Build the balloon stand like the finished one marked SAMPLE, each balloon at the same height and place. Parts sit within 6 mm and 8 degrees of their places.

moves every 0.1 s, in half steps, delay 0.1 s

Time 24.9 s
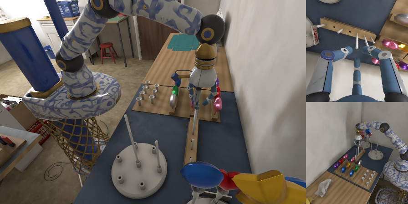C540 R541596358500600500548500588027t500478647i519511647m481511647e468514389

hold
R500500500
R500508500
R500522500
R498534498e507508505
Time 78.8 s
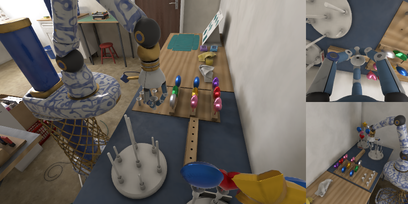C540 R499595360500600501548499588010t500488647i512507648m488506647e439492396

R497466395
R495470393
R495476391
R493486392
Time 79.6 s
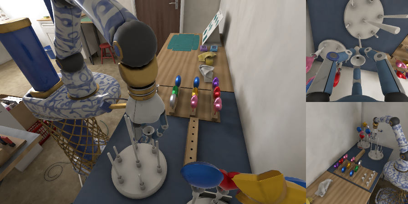C540 R497587315500600501548499588010t500488647i512507648m488506647e447504374

R449570467
R458554479
R474528491
R489510498
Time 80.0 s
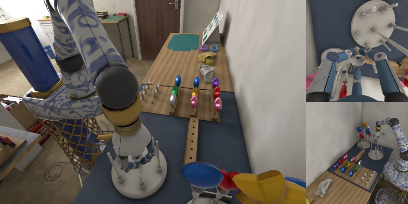C540 R487603305500600501548499588010t500488647i512507648m488506647e446507368

hold
hold
R502514500502500498500
R502532500503500495500
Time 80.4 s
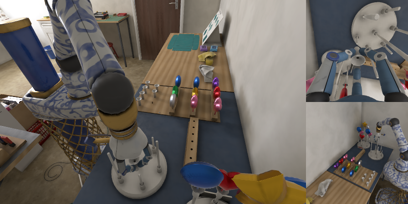C540 R485604304500600501548499588010t500488647i512507648m488506647e446507367

R502540500505500495500
R502538500505500495500
R502532500505500495500
R500526500
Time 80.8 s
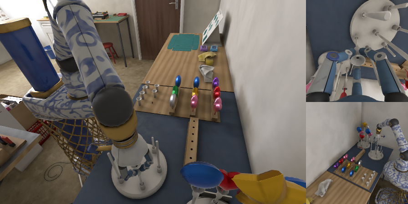C540 R486612304504600504548495588010t500488647i512507648m488506647e446510364

R500520500
R500518500e510508498
R500520500
R500522500
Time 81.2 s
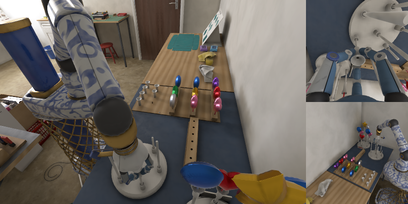C540 R486616304505600505548493587010t500488647i512507648m488506647e447512362

R500514498
hold
hold
hold
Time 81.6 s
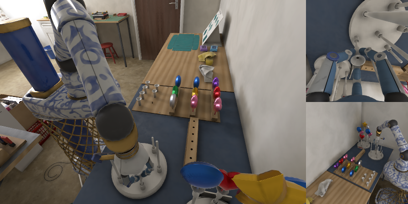C540 R486620304505600505548493587010t500488647i512507648m488506647e448514361

Rt500501500i499499499m501500500
Rt500501500i499500500m501500500
Rt500499500i501500500m499500500
Rt500498500i500501500m499501500
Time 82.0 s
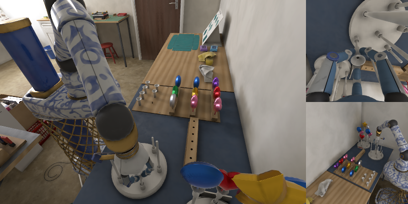C540 R486619304505600505548493587012t500487647i513508648m488507647e448514361

Rt500497499i501501499m498501499
R500496500t500497499i502501499m498502499
R500478500t500492500i507504499m493504500
R500458500t500488500i511506499m489507500
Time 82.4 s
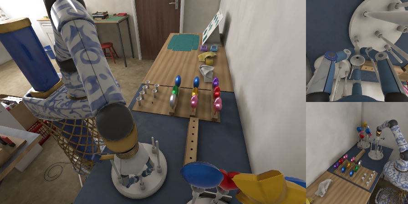C540 R486619304505600505548493587016t500485646i514508648m486508647e448513361

R502444500t500486500i512507499m488507500
R508440501i508505500m492505500
R528428499i504502500
R547420504
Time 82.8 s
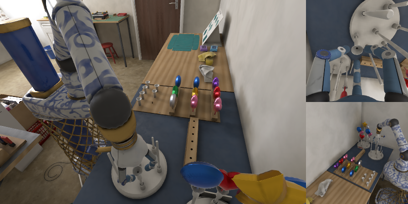C540 R487609304505600505548493587043t500470646i526515647m475515647e446510364

R557422524
R556434551498500500500
R547452579
R534472598
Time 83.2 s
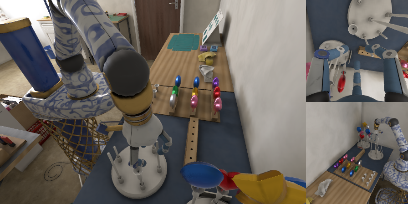C540 R497593309505600504548494587046t500469646i527515647m473515647e448507369

R522492608500500502500
R514506611
R510518610
R505526609e490474555
